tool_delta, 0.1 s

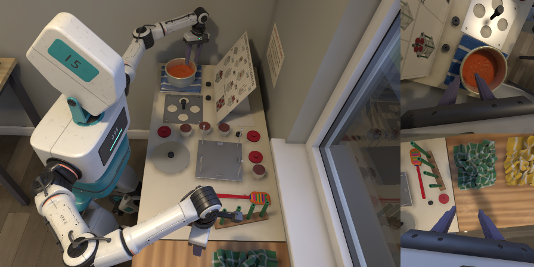R 46 935 329, 0 100 0, -25 0 -97, 68. L 3 1059 1336, -15 98 -9, -85 -18 -49, 46. Base. Camera 1172, 4 78 62, 100 -5 0

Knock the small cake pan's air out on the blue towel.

R500500500 L502489497495500501500 B500500500
